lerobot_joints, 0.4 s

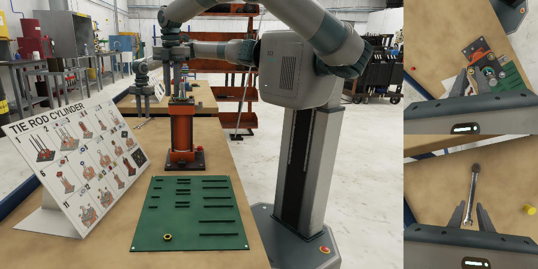R joints 108 82 -123 95 -89 74 -29, 484 -627 45, 0 0 -100, -66 76 0, 34. L joints 120 -4 -110 85 -57 73 112, 537 -142 252, 0 0 -100, -55 84 0, 25. Torso joints 636. Base. Camera 962 745 430, -50 -80 -33, -85 53 1
{"right_j1.pos": 107.7, "right_j2.pos": 82.4, "right_j3.pos": -122.9, "right_j4.pos": 95.1, "right_j5.pos": -89.0, "right_j6.pos": 74.3, "right_j7.pos": -29.0, "right_grip.pos": 27, "left_j1.pos": 120.1, "left_j2.pos": -4.1, "left_j3.pos": -109.8, "left_j4.pos": 85.2, "left_j5.pos": -56.9, "left_j6.pos": 73.4, "left_j7.pos": 112.3, "left_grip.pos": 20, "t1.pos": 636.2, "forward.pos": 0.0, "left.pos": 0.0, "turn_left.pos": 0.0}

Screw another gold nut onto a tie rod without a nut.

{"right_j1.pos": 107.7, "right_j2.pos": 82.3, "right_j3.pos": -122.9, "right_j4.pos": 95.1, "right_j5.pos": -88.9, "right_j6.pos": 74.4, "right_j7.pos": -29.0, "right_grip.pos": 27, "left_j1.pos": 125.1, "left_j2.pos": -6.2, "left_j3.pos": -116.5, "left_j4.pos": 85.3, "left_j5.pos": -49.8, "left_j6.pos": 68.0, "left_j7.pos": 141.9, "left_grip.pos": 0, "t1.pos": 635.8, "forward.pos": 0.0, "left.pos": 0.0, "turn_left.pos": 0.0}
